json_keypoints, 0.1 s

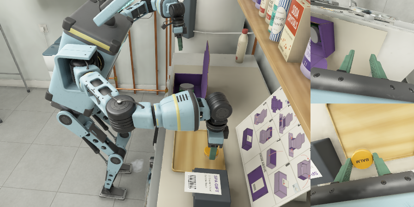R 592 -465 934, 0 1 -100, 0 100 1, 52. L 452 246 1010, 14 -20 -97, 3 98 -19, 40. Base. Camera 473 -1098 1631, -11 79 -61, 99 11 -3
{"right": {"points": [591.5, -466.4, 1053.7, 591.9, -501.4, 933.4, 592.0, -429.3, 934.0]}, "left": {"points": [435.4, 269.9, 1126.1, 453.3, 275.7, 1003.9, 451.4, 217.2, 1015.4]}, "base": [0.0, 0.0, 0.000]}

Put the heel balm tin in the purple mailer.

{"right": {"points": [588.6, -461.2, 1055.6, 589.1, -494.7, 935.3, 589.3, -425.6, 935.9]}, "left": {"points": [435.6, 270.0, 1126.3, 453.6, 275.8, 1004.1, 451.7, 217.3, 1015.6]}, "base": [-0.1, 0.0, 0.000]}
